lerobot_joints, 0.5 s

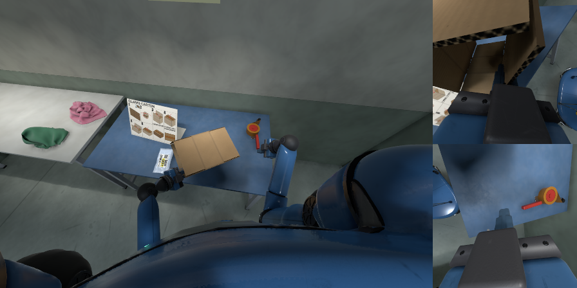R joints 30 0 117 22 -100 -97, 461 -346 277, 41 18 -90, 89 -31 34, 0. L joints 0 -20 121 48 -67 -103, 422 62 286, 50 -69 -52, -80 -13 -59, 7. Torso joints 826. Base. Head -12 56. Camera 100 -15 980, 55 -12 -83, -21 -98 0
{"right_j1.pos": 30.5, "right_j2.pos": -0.1, "right_j3.pos": 116.8, "right_j4.pos": 21.6, "right_j5.pos": -99.8, "right_j6.pos": -97.3, "right_grip.pos": 0, "left_j1.pos": 0.0, "left_j2.pos": -19.8, "left_j3.pos": 121.2, "left_j4.pos": 48.4, "left_j5.pos": -67.3, "left_j6.pos": -103.1, "left_grip.pos": 8, "t1.pos": 826.4, "forward.pos": 0.0, "left.pos": 0.0, "turn_left.pos": 0.0, "pan.pos": -12.0, "tilt.pos": 56.1}

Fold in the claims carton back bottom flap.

{"right_j1.pos": 30.5, "right_j2.pos": -0.1, "right_j3.pos": 116.8, "right_j4.pos": 21.6, "right_j5.pos": -99.8, "right_j6.pos": -97.3, "right_grip.pos": 0, "left_j1.pos": -5.9, "left_j2.pos": -20.8, "left_j3.pos": 127.0, "left_j4.pos": 33.5, "left_j5.pos": -67.3, "left_j6.pos": -122.9, "left_grip.pos": 2, "t1.pos": 826.4, "forward.pos": 0.1, "left.pos": 0.0, "turn_left.pos": 0.0, "pan.pos": -12.0, "tilt.pos": 56.1}
